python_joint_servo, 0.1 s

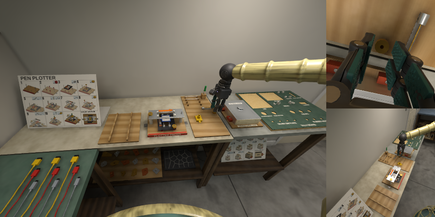R joints 130 52 41 103 -69 -72 -55, 734 -373 63, 0 0 -100, 100 2 0, 30. Torso joints 529. Base. Head -3 39. Camera 136 -6 549, 78 -4 -63, -5 -100 0
arm.servo_j([2.274, 0.913, 0.721, 1.790, -1.209, -1.254, -0.953])
arm.gripper.move(0.030)
torso.move(0.529)
base.move(0.000, 0.000, 0.000)
head.move(-0.050, 0.679)

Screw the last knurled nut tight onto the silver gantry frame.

arm.servo_j([2.272, 0.915, 0.719, 1.793, -1.215, -1.244, -0.954])
